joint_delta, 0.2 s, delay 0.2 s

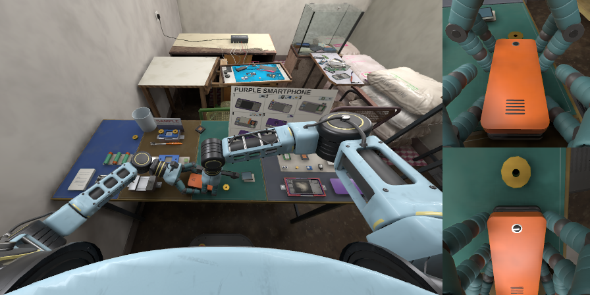R joints 78 13 -105 104 74 -73 -76, 345 38 29, 0 6 -100, -99 17 1, 46, tips 19 -31 130, 19 32 131, -19 32 131, -19 -31 131. L joints 9 47 -36 99 111 -66 -2, 353 94 28, -16 -89 -42, -98 17 0, 74, tips 19 45 131, 19 -45 131, -19 -33 131, -19 32 131. Torso joints 678. Base. Head 0 55. Camera 125 1 594, 57 0 -82, 0 -100 0

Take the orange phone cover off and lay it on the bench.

R506507506510505496501485t500525493i500459483m500460483r500539483 L500500500500500500501501t500500500i500499500m500515497r500486497 B500500500
